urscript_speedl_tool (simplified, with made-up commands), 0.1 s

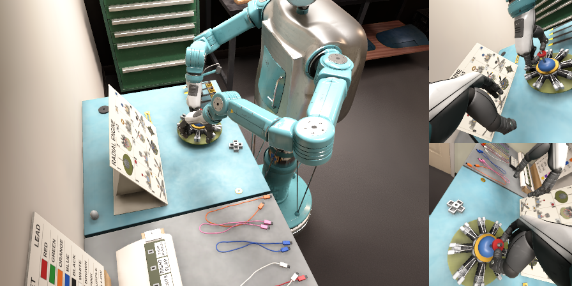R -53 843 982, 6 96 28, -21 29 -93, 9, tips 17 30 107, 18 63 107, 6 45 63. L -45 788 787, 0 100 0, 91 0 -41, 62, tips 15 -8 124, 21 -85 125, 4 -86 125. Base. Camera 962, 1 72 69, 100 -2 0

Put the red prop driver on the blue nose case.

right: speedl(in_tool([0.000, 0.023, 0.076, 0.00, 0.00, 0.00]), a=5)
right: rq_move(255)
right: set_thumb([0.016, -0.002, -0.001])
right: set_index([0.000, 0.000, 0.000])
right: set_middle([0.000, 0.000, 0.000])
left: speedl(in_tool([0.000, 0.000, 0.000, 0.00, 0.00, 0.00]), a=5)
left: rq_move(89)
left: set_thumb([0.000, 0.000, 0.000])
left: set_index([0.000, 0.000, 0.000])
left: set_middle([0.000, 0.000, 0.000])
set_base([0.000, 0.000, 0.00])
